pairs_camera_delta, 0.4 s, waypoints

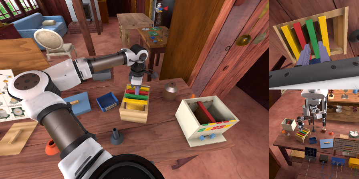R 16 8 610, 0 71 70, -15 69 -70, 24. Base. Camera 599, 0 -71 -70

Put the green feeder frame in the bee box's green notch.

position x=-1 y=+30 z=+30 rotation rx=+0.0 ry=+0.0 rz=-0.1 | base forward=+0 left=+0 turn_left=+0.0
